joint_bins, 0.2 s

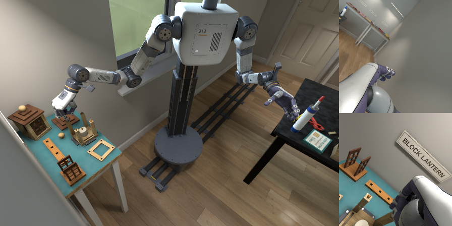R joints -9 26 65 102 28 -77 -7, 293 -709 152, 9 -8 -99, 69 -72 12, 0, tips 21 44 80, 17 48 124, 6 44 75, -10 40 66, -22 38 60. L joints -7 23 -1 134 11 -40 99, 528 206 320, 69 -71 -13, -72 -69 -1, 96, tips 15 12 123, 21 -106 124, 4 -106 125, -13 -107 122, -28 -104 102. Torso joints 803. Base. Camera 971 -423 815, -68 21 -70, 22 97 8

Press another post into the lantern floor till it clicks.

125 129 133 121 133 132 121 1 128 128 128 128 128 128 128 128 128 128 128 128 128 128 128 128 128 128 128 128 128 128 255 128 128 128 128 128 128 128 128 128 128 128 128 128 128 128 128 128 128 128
